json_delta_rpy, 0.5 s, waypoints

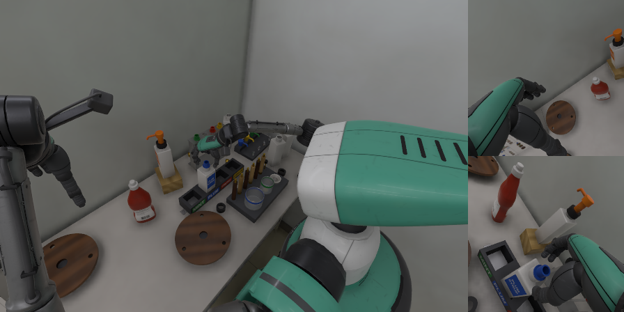R 540 -44 195, 5 0 -100, 87 49 4, 52, tips 15 13 124, 24 80 125, 6 81 125, -10 41 65, -21 40 58. L 481 352 472, 0 -1 -100, -100 0 0, 96, tips 15 12 123, 21 -106 124, 4 -106 125, -13 -107 122, -28 -104 102. Base. Camera 97 348 800, 45 -57 -69, -74 -67 7

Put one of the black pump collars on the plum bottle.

{"right": {"position": {"x": 10.3, "y": -12.9, "z": 46.9}, "rotation": {"roll": -1.6, "pitch": 0.0, "yaw": 8.1}, "thumb": {"thumb_x": 0.1, "thumb_y": 0.1, "thumb_z": 0.0}, "index": {"index_x": 0.0, "index_y": 0.1, "index_z": 0.0}, "middle": {"middle_x": 0.0, "middle_y": 0.1, "middle_z": 0.0}, "ring": {"ring_x": -0.1, "ring_y": 0.2, "ring_z": -0.3}, "little": {"little_x": -0.1, "little_y": -1.0, "little_z": 1.1}}, "left": {"position": {"x": 0.1, "y": 0.0, "z": 0.0}}, "base": {"forward": 0.1, "left": 0.1, "turn_left": 0.0}}
